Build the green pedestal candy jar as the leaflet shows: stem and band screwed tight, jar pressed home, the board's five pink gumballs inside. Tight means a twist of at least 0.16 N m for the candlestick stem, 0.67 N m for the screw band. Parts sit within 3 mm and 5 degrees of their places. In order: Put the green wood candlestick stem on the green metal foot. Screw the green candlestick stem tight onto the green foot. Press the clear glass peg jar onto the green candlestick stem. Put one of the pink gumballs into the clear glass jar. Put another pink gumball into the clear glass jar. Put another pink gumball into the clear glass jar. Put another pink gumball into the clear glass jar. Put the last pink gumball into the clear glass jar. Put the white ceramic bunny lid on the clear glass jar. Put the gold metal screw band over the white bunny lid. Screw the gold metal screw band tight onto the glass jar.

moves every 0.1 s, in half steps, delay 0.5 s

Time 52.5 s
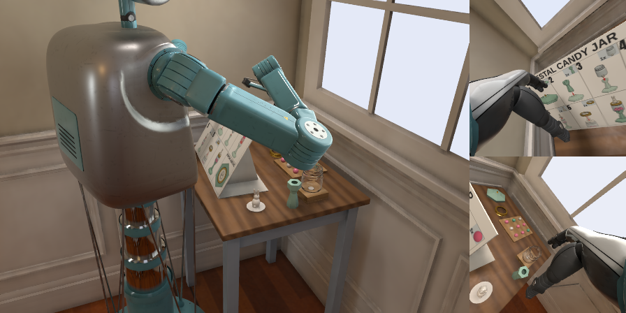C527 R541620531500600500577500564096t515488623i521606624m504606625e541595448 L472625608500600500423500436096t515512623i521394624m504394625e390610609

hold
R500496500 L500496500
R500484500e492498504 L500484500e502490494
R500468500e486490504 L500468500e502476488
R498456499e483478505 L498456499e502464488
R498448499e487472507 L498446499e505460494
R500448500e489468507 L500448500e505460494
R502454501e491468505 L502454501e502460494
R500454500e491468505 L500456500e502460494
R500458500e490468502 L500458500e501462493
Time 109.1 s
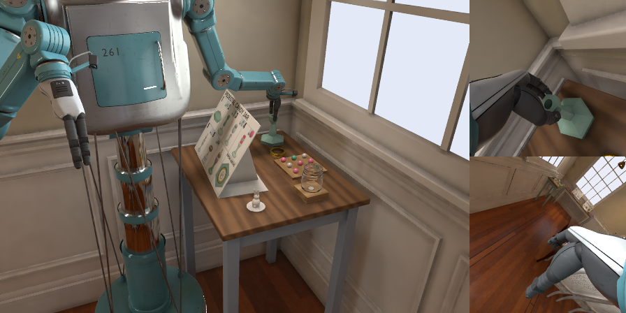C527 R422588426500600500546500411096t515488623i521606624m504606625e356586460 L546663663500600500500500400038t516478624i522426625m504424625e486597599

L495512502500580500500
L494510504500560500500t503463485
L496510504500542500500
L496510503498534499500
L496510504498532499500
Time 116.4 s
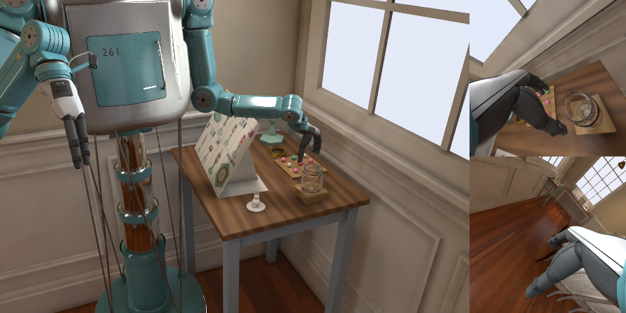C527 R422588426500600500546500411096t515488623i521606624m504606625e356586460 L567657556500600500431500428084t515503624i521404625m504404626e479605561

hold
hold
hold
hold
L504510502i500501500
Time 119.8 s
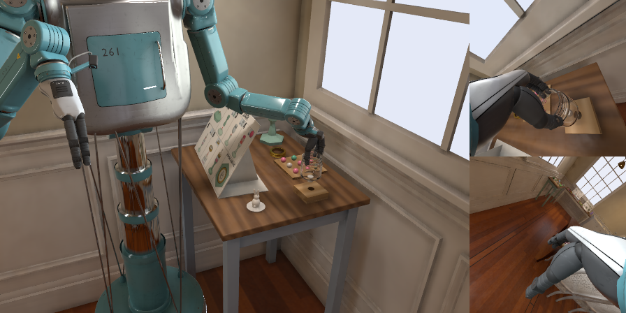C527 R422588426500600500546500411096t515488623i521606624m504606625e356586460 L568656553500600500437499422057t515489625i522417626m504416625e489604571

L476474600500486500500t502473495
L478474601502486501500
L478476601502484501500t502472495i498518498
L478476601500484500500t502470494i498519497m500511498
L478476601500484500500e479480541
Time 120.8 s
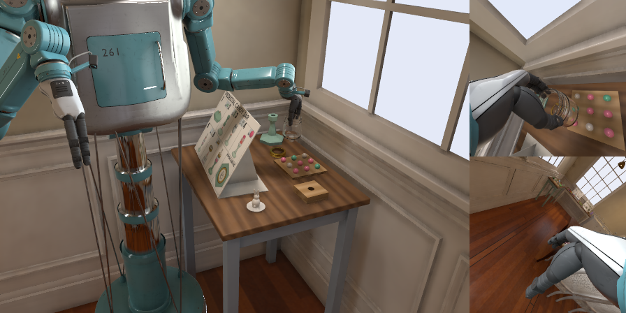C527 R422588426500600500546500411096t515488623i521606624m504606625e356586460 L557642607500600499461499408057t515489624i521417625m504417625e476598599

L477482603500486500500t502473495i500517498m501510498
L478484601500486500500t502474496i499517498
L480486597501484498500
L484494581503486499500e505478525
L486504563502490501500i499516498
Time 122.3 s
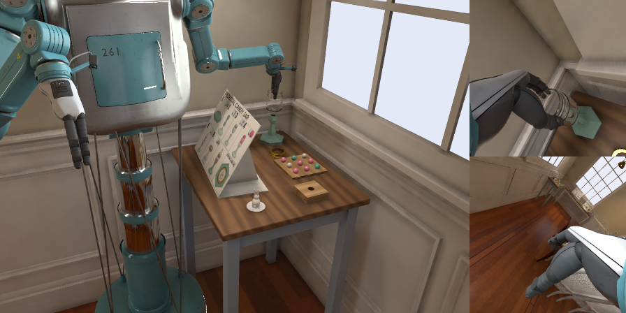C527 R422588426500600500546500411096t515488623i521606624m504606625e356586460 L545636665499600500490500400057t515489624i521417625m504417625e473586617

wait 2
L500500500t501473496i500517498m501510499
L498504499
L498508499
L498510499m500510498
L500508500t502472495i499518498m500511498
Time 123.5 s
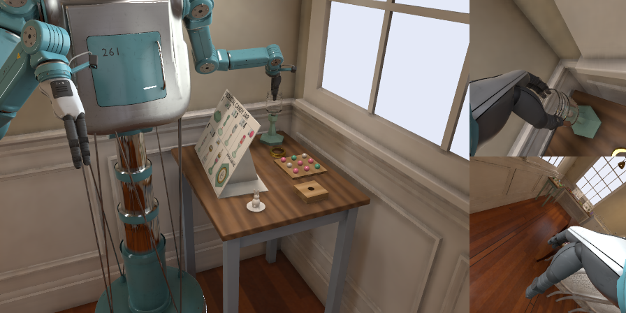C527 R422588426500600500546500411096t515488623i521606624m504606625e356586460 L545638664500600500490500401057t515489625i522417625m504417626e473587617

L500510500t502470494i500519497m501511498
L500510500t502472495
L500508500t502474495i499517498m501510498
L500506500t502475496i499516498
Lt502476496i499515498m501509498
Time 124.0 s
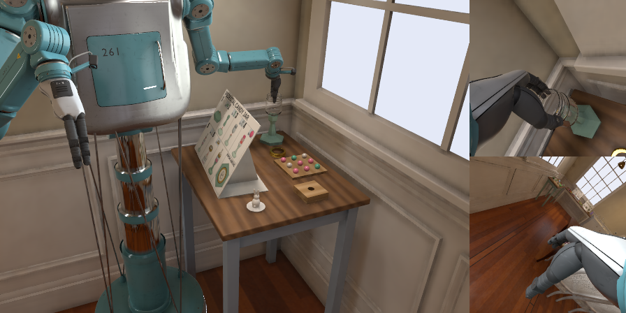C527 R422588426500600500546500411096t515488623i521606624m504606625e356586460 L545640664500600500490500400057t515489625i521417626m504417625e473588616

hold
hold
L498510499t503465492i499522497m500512498
L498518499t503459489i499526495m500514497
L498528499t504457488i499528495m500516497
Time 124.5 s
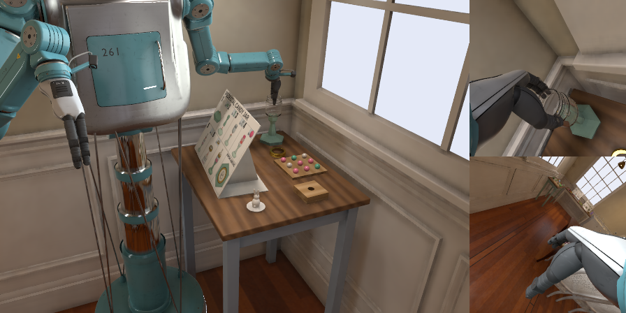C527 R422588426500600500546500411096t515488623i521606624m504606625e356586460 L545643665500600500490500401057t515489624i521417625m504417625e473588615

L498534499
L498538499i499528494
L498538499
L496540498
L496540498
hold
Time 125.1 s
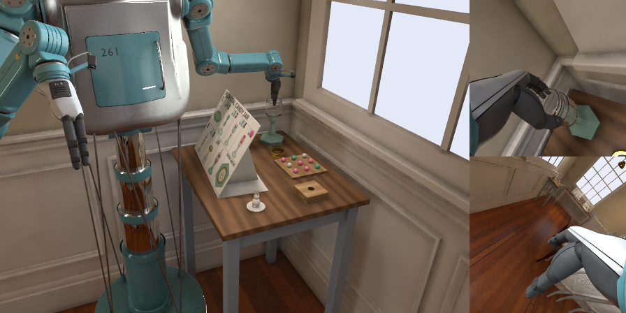C527 R421588426500600500546500411096t515488623i521606624m504606625e356586460 L545643665500600501490501401056t515489624i521418625m503417625e474588615

L496538498
hold
L496536498
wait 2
L496524498
L496512498
L496504498
L499498497497500501500
L499496497
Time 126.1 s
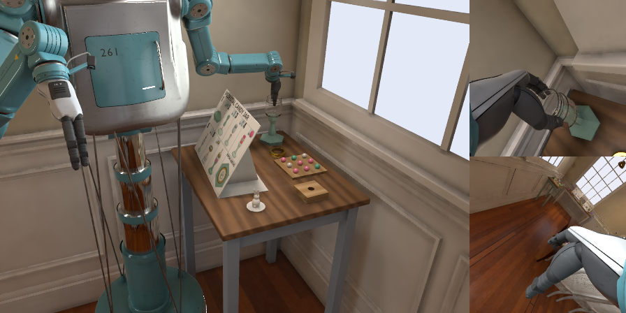C527 R421588426500600500546500411096t515488623i521606624m504606625e356586460 L545644665501600501490501401056t515489624i520419625m503418624e474588615

L499494497
hold
hold
hold
L498498499t501477497i500514499m501508499
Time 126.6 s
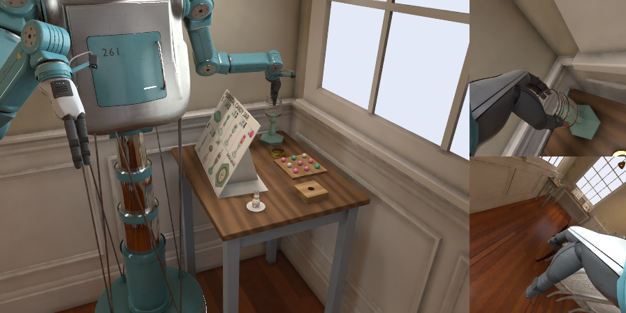C527 R422588426500600500546500411096t515488623i521606624m504606625e356586460 L545643665500600500490500400056t515490624i521419625m503418625e473588615

L498500499t499500500i500501500m500501500
L499502497t500501500i500499500m500499500
Lt500501500i500499500m500498500
Lt500501500i500499500m500498500
Lt500502500i500498500m500498500
L500500500t500508500i500492500m500492500
L500496500t500508500i500488500m500488500
L500478500t500506500i500492500m501492500
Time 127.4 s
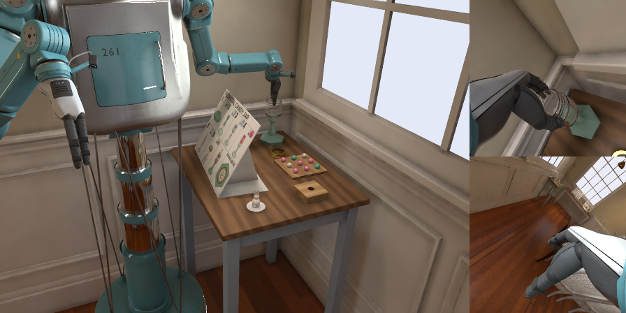C527 R422588426500600500546500411096t515488623i521606624m504606625e356586460 L545643665500600500490500400061t515492624i521416625m503416625e473588615

L500460500t500496500i500505500m501505500
L500452491500496500500t500489500i500512500m501512500
L504454475500492500500t500488500i500512500m500512500
L508466444500488500500t500489500i500512500m500512500
L512482414500482500500t500490500i500512500m500512500
L513500399500478500500t500498500i500502500m500501500e523528463
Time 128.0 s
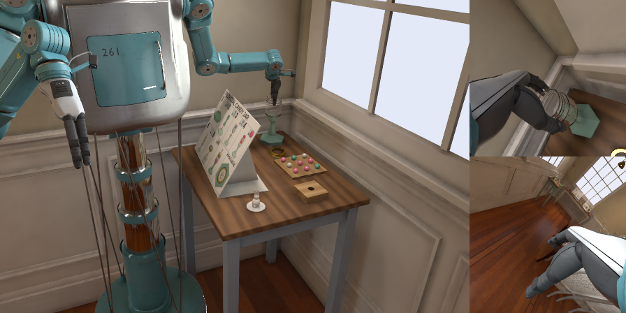C527 R422588426500600500546500411096t515488623i521606624m504606625e356586460 L545642664500600500490500400078t515499624i521406625m503406625e473588615

L516512394499478502500t501485498i499509499m500504499e528528458
L515524395499478502500t500499500i500503500m500503500e532530449
L513536399500478500500t500497500e532530442
L513548403500478500500t500491498i500507499m500505499e531528439
L512560410499478502500t499500500i500499500m500501500
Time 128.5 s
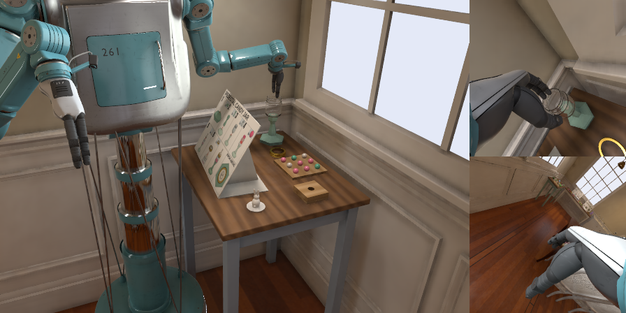C527 R422588426500600500546500411096t515488623i521606624m504606625e356586460 L546631653500600500499500400048t515485625i521422625m504422625e474590613

L510572422499478502500t500501500i500499500
L509584433498478499500t500506501
L506592447498478499500
L505596460500478500500
L503592472500480500500
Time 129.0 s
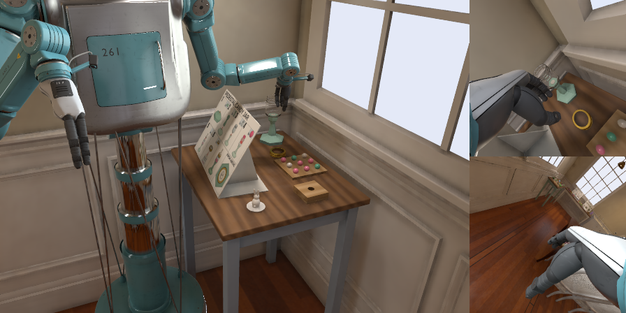C527 R422588426500600500546500411096t515488623i521606624m504606625e356586460 L550639626500600500520500402035t515478624i521429625m504427625e481598599

L502584483500482500500
L501562494501488498500
L501540498501492498500
L500518500
hold
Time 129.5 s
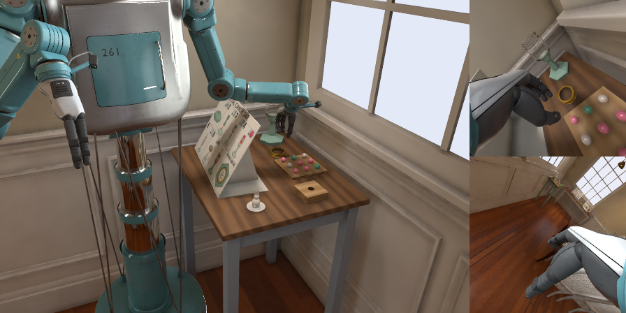C527 R422588426500600500546500411096t515488623i521606624m504606625e356586460 L552659610500600500538500407036t515479624i521428625m504427625e490602583

hold
hold
hold
L498514499
L499528497t500498500i500502500m500502500
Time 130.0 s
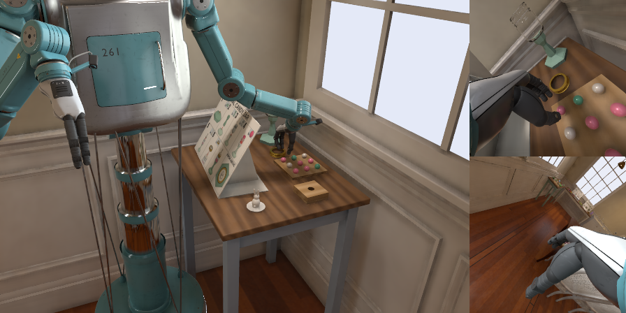C527 R422588426500600500546500411096t515488623i521606624m504606625e356586460 L552676607500600500549500413037t515479624i521428625m504427625e498600578

L501538498t500495500m500501500
L502542501t500497500m500502500
L500538500t500498500i500501500
L500526500t500494499i500504500m500503500
L500514500t500496500m500504500
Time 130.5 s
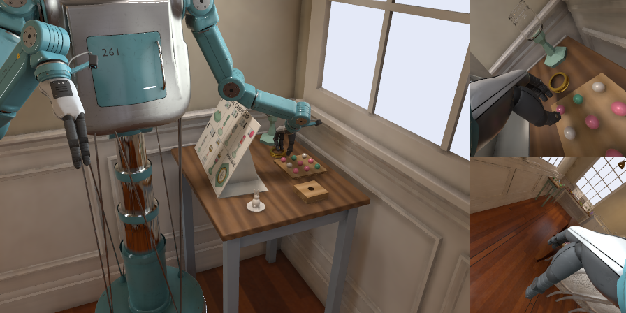C527 R422588426500600500546500411096t515488623i521606624m504606625e356586460 L552678607500600500549500413037t515479624i521428625m504427625e498600578

Li500504500m500505500
L500502500t500498500i500504500m500505500
Lt500497500i500504500m500505500
Li500504500m500504500
Lt500497500
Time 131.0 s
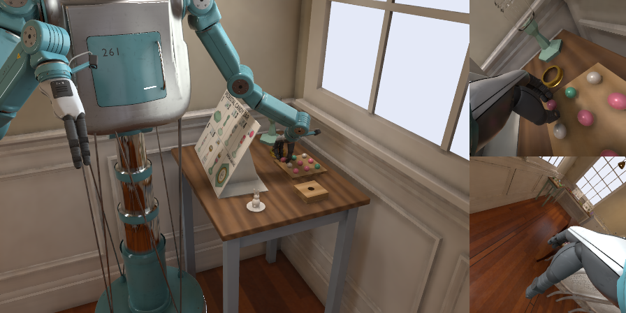C527 R422588426500600500546500411096t515488623i521606624m504606625e356586460 L552687607500600500549500413028t515474624i521431625m504430625e505597576

Lt500499500i500501500m500500499
Lt500494498i500504498m500501499
Lt501489497i500507498m500503499
Lt501488497
L500498500i499507498m500504499
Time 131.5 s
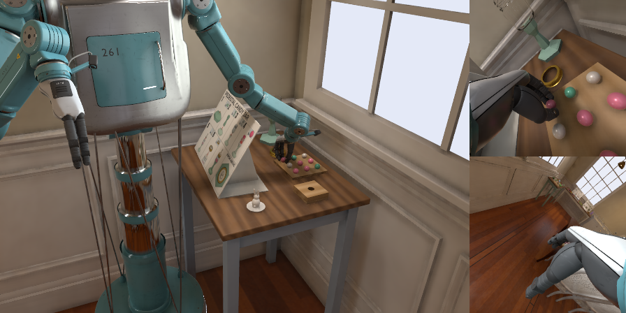C527 R422588426500600500546500411096t515488623i521606624m504606625e356586460 L552687607500600500549500413019t515471624i521436625m504437625e506596576

L500480500t501489497i499507498m500504499
L499458502500504500500t501494499i499505499m500503499
L497432510500514500500t501493498i500506499m500503499
L496414516499524502500t501491497i500507498m500504498e427522537
L495406529499530502500t501489497i500508498e432512551
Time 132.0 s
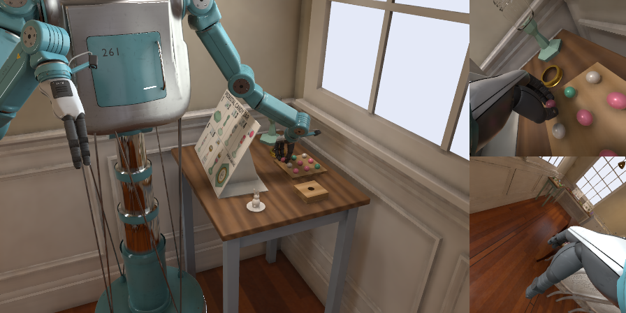C527 R422588426500600500546500411096t515488623i521606624m504606625e356586460 L552687607500600500549500413016t515469624i521438625m504438625e506596576

L494406542500532500500
L494408555500530500500t501488497m500504499
L491414563499530502500
L491420572499532502500
L490426578500532500500
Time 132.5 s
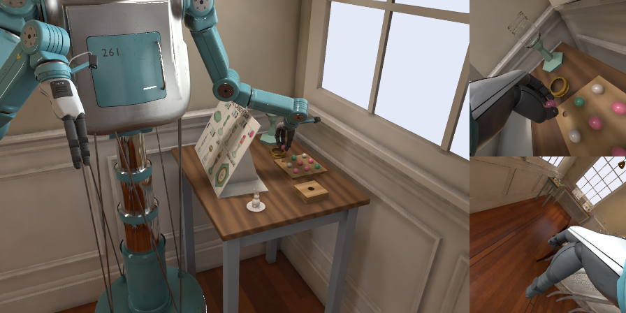C527 R422588426500600500546500411096t515488623i521606624m504606625e356586460 L552671609500600500538500408016t516469624i521438625m504439625e493601580

L490432582500532500500
L490438587500532500500t500491498i499506498e462462570
L490444591500530500500t500493498i499505498m501503499e464456567
L488450595500530500500e465456561
L487460597500530500500t500493498e467456553
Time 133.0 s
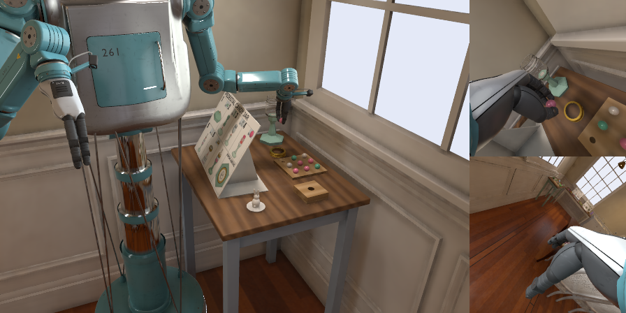C527 R422588426500600500546500411096t515488623i521606624m504606625e356586460 L550650623500600500513500401015t516468624i521438625m504439625e480599596

L488472595501530498500t500492498e470458545
L491496576501524498500t500490498m500503499e478470529
L492522552500516500500t501489497i500506498e488484514
L496534525500508500500t501488497i500507498m500504499
L498532508m500504498
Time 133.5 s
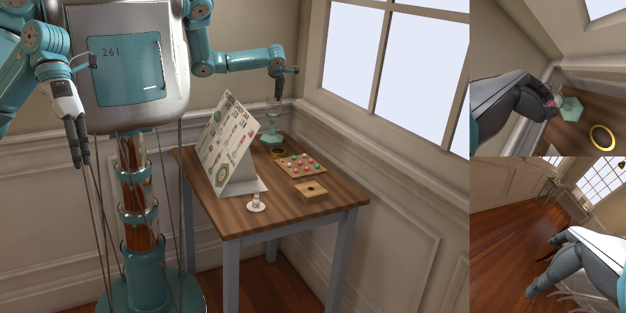C527 R422588426500600500546500411096t515488623i521606624m504606625e356586460 L547633650499600499481499402016t515469624i521438625m504439625e470589614

L500520500
Lt501489497
hold
hold
Lt500494498i500504499m500502499
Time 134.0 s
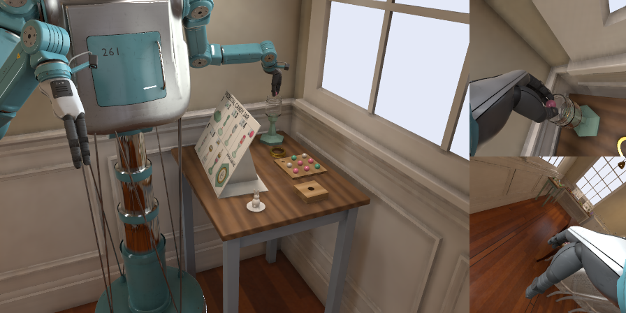C527 R422588426500600500546500411096t515488623i521606624m504606625e356586460 L545636664500600499465499406015t515469624i521438625m504439625e466583621

Lt500499500i500501500m500501500
Lt500501500i500499500m500499500
Lt500501500i500498500m500498500
Lt500502500i500498500m500497500
Lt500502500i500497500m500497500
Lt500504500i500496500m500496500
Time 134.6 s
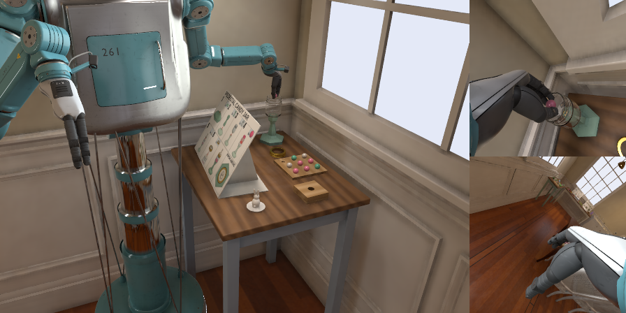C527 R422588426500600500546500411096t515488623i521606624m504606625e356586460 L545637664500600499465499406016t515469624i521438625m504438625e466583620

hold
hold
Lm500499500
Lm500499500
hold
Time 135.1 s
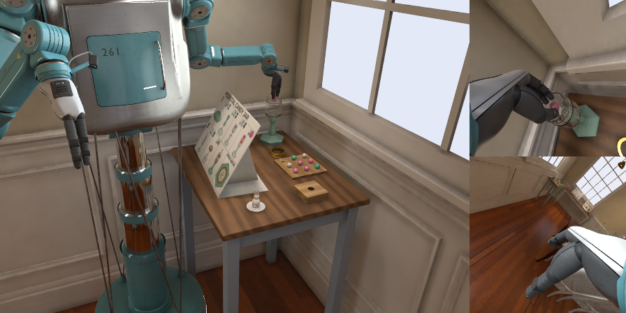C527 R422588426500600500546500411096t515488623i521606624m504606625e356586460 L545637664500600499465499406022t515472624i521435625m504435625e466583620

L500492500t500504500i500495500m500495500
L501474498t500505500
L506466483
L516474454500496500500
L525492428500494500500
L533508412500492500500
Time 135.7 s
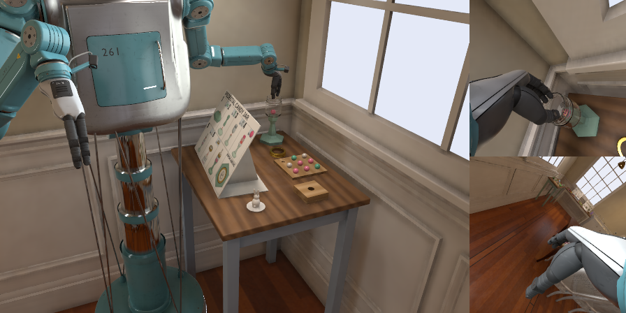C527 R422588426500600500546500411096t515488623i521606624m504606625e356586460 L545637664500600499465499406028t515475624i521432625m504432625e466583620

L537522404500492500500
L537530404500490500500e539530463
L533538407499490502500
L532542411500492500500
L532546411500492500500
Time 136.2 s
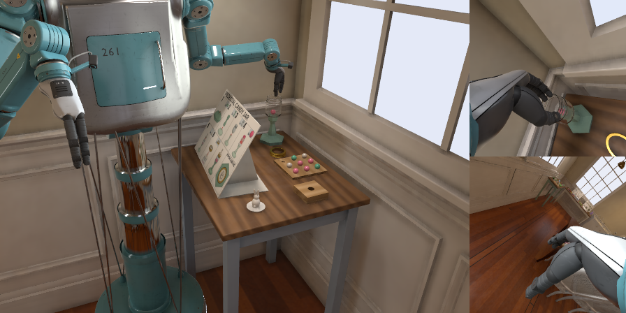C527 R422588426500600500546500411096t515488623i521606624m504606625e356586460 L548632655500600500468500405037t515479624i521427625m504427625e467585619

L531552412500492500500
L531558417500492500500
L528564422500492500500e542518447
L527570429500492500500
L524576436498492499500
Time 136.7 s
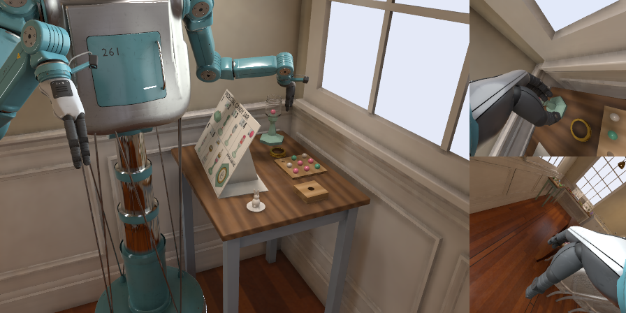C527 R422588426500600500546500411096t515488623i521606624m504606625e356586460 L557640630500600500476500403037t515479624i521427625m504427625e477593608

L518578446498492499500
L513578462500492500500
L509566478500494500500
L505546489
L500528496500498500500
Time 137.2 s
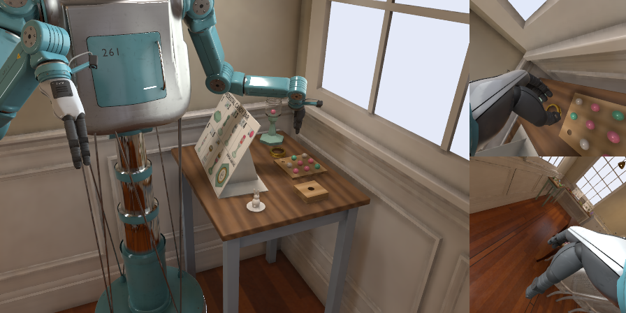C527 R422588426500600500546500411096t515488623i521606624m504606625e356586460 L565656609500600500484500401037t515479624i521427625m504427625e488599593

L498512499
hold
hold
hold
hold
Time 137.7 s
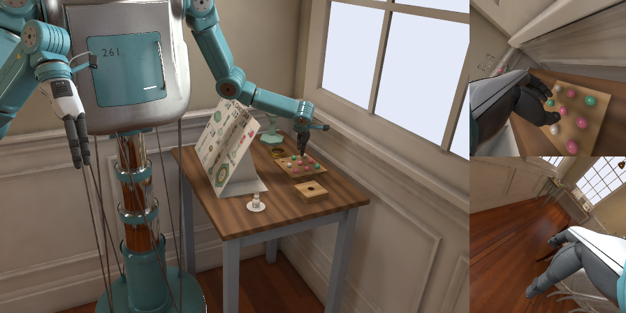C527 R422588426500600500546500411096t515488623i521606624m504606625e356586460 L568674600500600500490500401037t515479624i521427625m504427625e497600581

L502512501
L501526503t500498500i500502500m500502500
L500538500t501495500i500503500m500501500
L500542500t500497500i500502500m500502500
L500536500t500497500i500502500
L500524500t500493499i500504499m500503500
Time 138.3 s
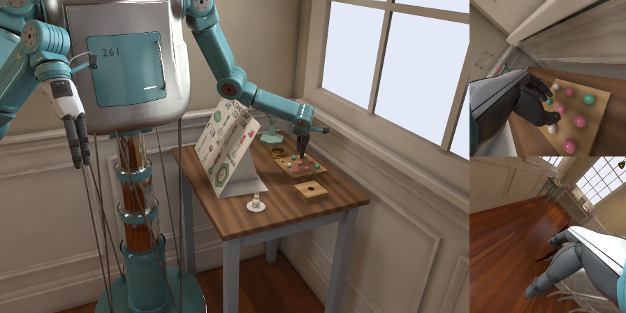C527 R422588426500600500546500411096t515488623i521606624m504606625e356586460 L568676600500600500490500400037t515479624i521427625m504427625e498599581

L500514500t500496500i500505500m500504500
L500506500t500496500m500505500
Lt500498500i500503500m500505500
Lt500497500i500505500m500505500
Lt500499500i500502500m500502500
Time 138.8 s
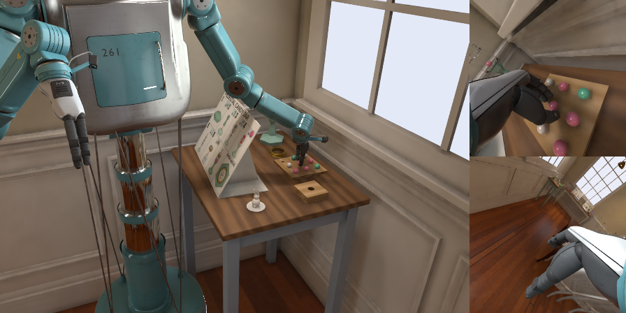C527 R422588426500600500546500411096t515488623i521606624m504606625e356586460 L568686600499600500490500400031t515476624i521430625m504429625e504597577

Lt500496499i500502499
Lt501492498i499504498m500501499
Lt500496499i499502499m500500499
Lt500496499i500504499m500501499
Lt500495499
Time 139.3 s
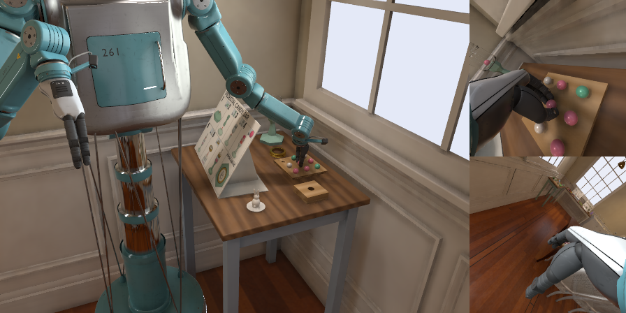C527 R422588426500600500546500411096t515488623i521606624m504606625e356586460 L568687600500600500490500400019t515470624i521436625m504436625e506596576

L500498500t501493498i500506499m500502500
L502480501
L501458503t501493498
L495432509t501492498i499506498m500503499
L491414518t501491498i499507498
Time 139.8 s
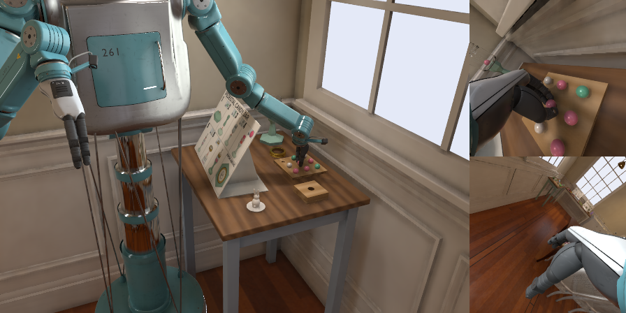C527 R422588426500600500546500411096t515488623i521606624m504606625e356586460 L568687600500600500490500400017t515469624i521437625m504436624e506596576

L488408532t501490498i499508498m500503499
L485410544500500500500t501489497i500508498e460498553
L481416555i500509498m500504499
L476420564t501488497
L473428571
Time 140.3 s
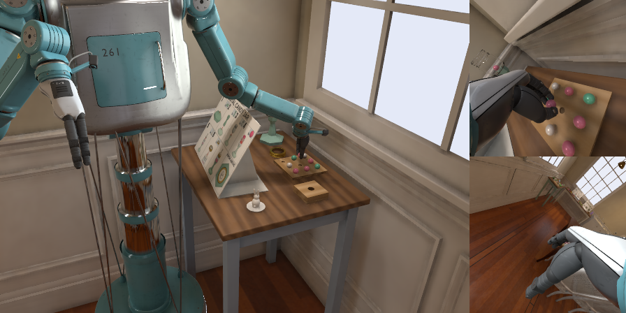C527 R422588426500600500546500411096t515488623i521606624m504606625e356586460 L568676601500600500490500400016t515468624i521437625m504437625e499599580

L473434576
L471440579
L470444581t501490497i499507498m501503499
L468448585t501492498i499506498e472474551
L469452588t501493498m500502499e472472551
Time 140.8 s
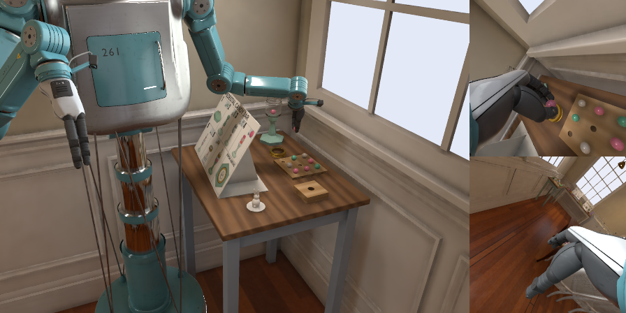C527 R422588426500600500546500411096t515488623i521606624m504606625e356586460 L563653615500600500490500401015t515468624i521438625m504438625e488599594

L468458589t501494498i500505498e473472545
L467464591e474474538
L467474593t501492498e476474535
L467484587t501489497i500507498m501503499e478476529
L475506568t502488496i499508497e485484517
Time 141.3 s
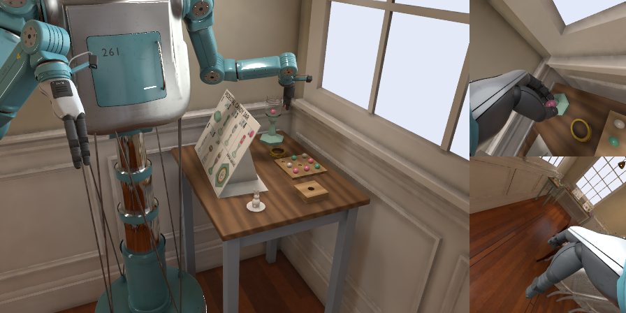C527 R422588426500600500546500411096t515488623i521606624m504606625e356586460 L555638637500600500490500401015t515468624i521438626m504438625e479594607

L485526544t502487496e493494505
L492534521i499509497
L497530505t501488497
L500518500
hold
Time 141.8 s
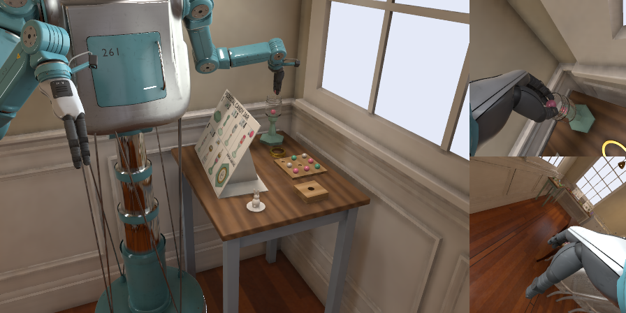C527 R422588426500600500546500411096t515488623i521606624m504606625e356586460 L547631660500600500490500401015t515468624i521438625m504438625e473587617

hold
hold
Lt501494498i500504499m500502499
Lt500500499i500501500m500501500
Lt500501500i500499500m500499500
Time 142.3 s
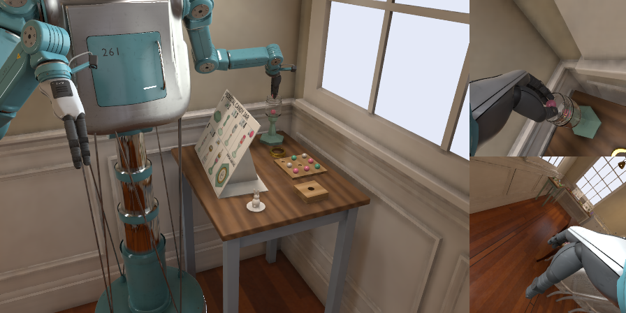C527 R422588426500600500546500411096t515488623i521606624m504606625e356586460 L545637664500600500490500401015t515468624i521438625m504438625e472587617

L500498500t500501500i500498500m500498500
Lt500501500i500497500m500497500
Lt500502500i500497500m500497500
Lt500504500i500497500m500496500
Lm500498500
Lm500498500
Li500499500
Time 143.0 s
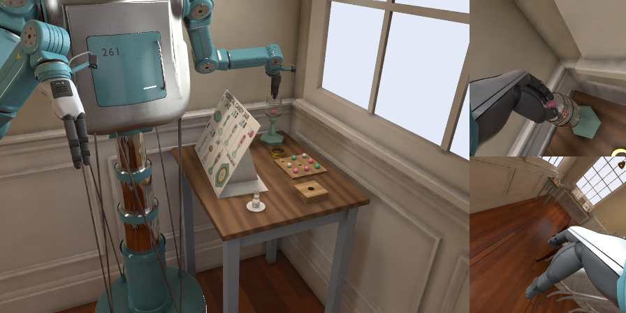C527 R422588426500600500546500411096t515488623i521606624m504606625e356586460 L545637664500600500490500400018t515470624i521437625m504437625e472587617

hold
hold
L501490498t501505500i500495500m500495500
L501474498
L509468482500506500500
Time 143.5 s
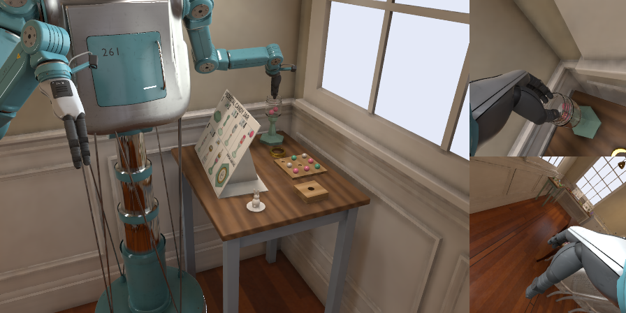C527 R422588426500600500546500411096t515488623i521606624m504606625e356586460 L545637664500600500490500400026t515474624i521433625m504432625e472587617

L525476454500514500500t500502500
L540492430500522500500
L549510417500524500500
L551524412500526500500e520514483
L552530414500526500500e522512484
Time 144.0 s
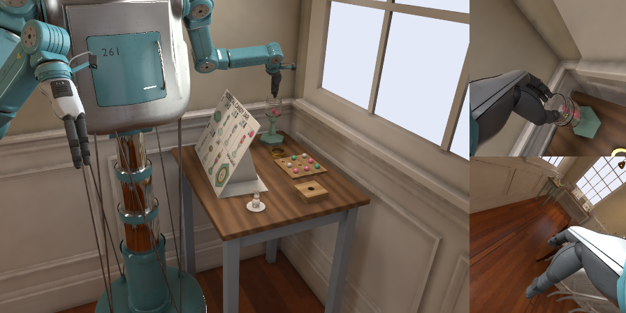C527 R422588426500600500546500411096t515488623i521606624m504606625e356586460 L545634664500600500490500401034t515477624i521429625m504428625e472586618

L551536416498528499500
L550542415498526499500
L546546418500526500500
L547550421500526500500
L545558424498528499500
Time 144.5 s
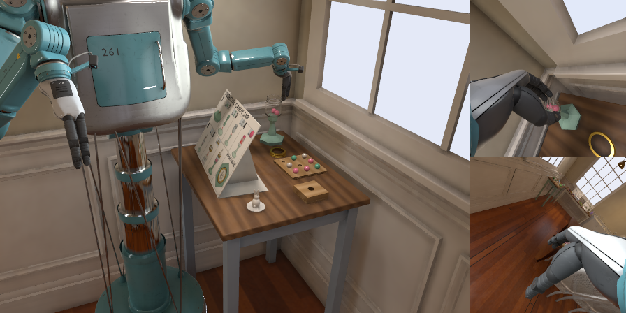C527 R422588426500600500546500411096t515488623i521606624m504606625e356586460 L555634646500600500472500404037t515479624i521427625m504427625e475589614

L541564427498528499500
L539570432500526500500e531508473
L535578439500526500500
L528580454498524499500
L519578467498522499500
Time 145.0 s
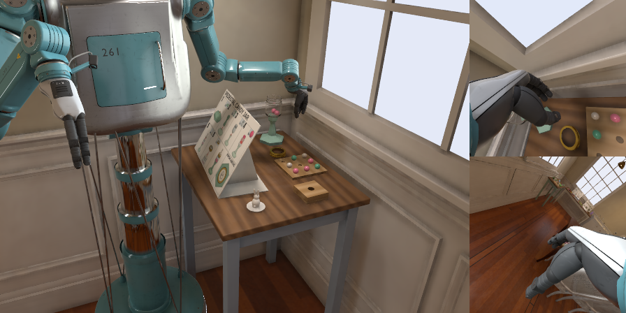C527 R422588426500600500546500411096t515488623i521606624m504606625e356586460 L568645624500600500449500414037t515479624i521427625m504427625e482593607

L510564480501518498500
L505546491501512498500
L501526498498506499500
L500510500
hold
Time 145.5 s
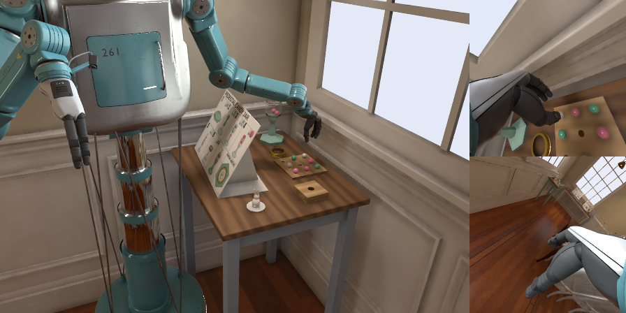C527 R422588426500600500546500411096t515488623i521606624m504606625e356586460 L578663608500600500431500427037t515479624i521427625m504427625e491596599

hold
hold
hold
L500512500m500501500
L498526499t500498500i500502500m500502500
